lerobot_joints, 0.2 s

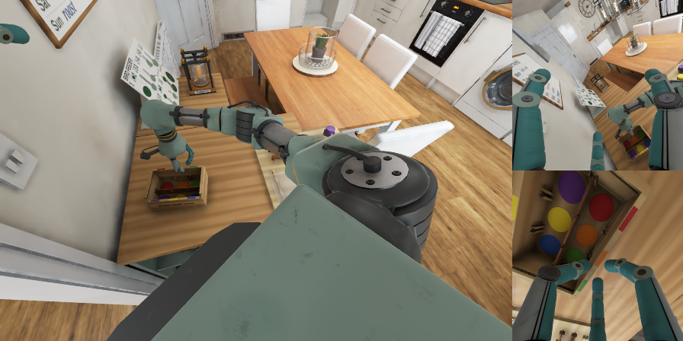R joints 63 25 -65 69 99 -112 116, 590 -194 93, 0 0 -100, 76 -65 0, 25, tips 0 -21 146, 18 10 147, -18 10 146. L joints 162 21 -125 124 29 -18 -139, 430 -94 659, 58 -77 -25, -81 -59 -6, 142, tips 0 82 147, 71 -41 147, -71 -41 147. Torso joints 487. Base. Head -47 54. Camera 76 -54 683, 40 -43 -81, -73 -68 0
{"right_j1.pos": 62.8, "right_j2.pos": 24.8, "right_j3.pos": -65.4, "right_j4.pos": 69.1, "right_j5.pos": 99.0, "right_j6.pos": -112.1, "right_j7.pos": 115.8, "right_grip.pos": 18, "right_thumb_x.pos": 0.0, "right_thumb_y.pos": -21.0, "right_thumb_z.pos": 146.3, "right_index_x.pos": 17.8, "right_index_y.pos": 10.4, "right_index_z.pos": 146.5, "right_middle_x.pos": -17.6, "right_middle_y.pos": 10.4, "right_middle_z.pos": 146.1, "left_j1.pos": 162.1, "left_j2.pos": 20.9, "left_j3.pos": -125.2, "left_j4.pos": 123.6, "left_j5.pos": 28.7, "left_j6.pos": -18.2, "left_j7.pos": -138.6, "left_grip.pos": 100, "left_thumb_x.pos": 0.0, "left_thumb_y.pos": 82.0, "left_thumb_z.pos": 146.6, "left_index_x.pos": 71.1, "left_index_y.pos": -41.0, "left_index_z.pos": 146.5, "left_middle_x.pos": -71.1, "left_middle_y.pos": -41.1, "left_middle_z.pos": 146.5, "t1.pos": 486.6, "forward.pos": 0.0, "left.pos": 0.0, "turn_left.pos": 0.0, "pan.pos": -47.0, "tilt.pos": 53.9}

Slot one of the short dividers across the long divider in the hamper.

{"right_j1.pos": 63.9, "right_j2.pos": 25.4, "right_j3.pos": -65.7, "right_j4.pos": 70.4, "right_j5.pos": 100.9, "right_j6.pos": -113.7, "right_j7.pos": 117.4, "right_grip.pos": 18, "right_thumb_x.pos": 0.0, "right_thumb_y.pos": -21.2, "right_thumb_z.pos": 146.2, "right_index_x.pos": 17.3, "right_index_y.pos": 10.2, "right_index_z.pos": 146.7, "right_middle_x.pos": -17.0, "right_middle_y.pos": 10.1, "right_middle_z.pos": 146.1, "left_j1.pos": 162.1, "left_j2.pos": 20.9, "left_j3.pos": -125.2, "left_j4.pos": 123.6, "left_j5.pos": 28.7, "left_j6.pos": -18.2, "left_j7.pos": -138.6, "left_grip.pos": 100, "left_thumb_x.pos": 0.0, "left_thumb_y.pos": 82.0, "left_thumb_z.pos": 146.6, "left_index_x.pos": 71.1, "left_index_y.pos": -41.1, "left_index_z.pos": 146.5, "left_middle_x.pos": -71.1, "left_middle_y.pos": -41.1, "left_middle_z.pos": 146.5, "t1.pos": 486.6, "forward.pos": 0.0, "left.pos": 0.0, "turn_left.pos": 0.0, "pan.pos": -46.9, "tilt.pos": 53.9}
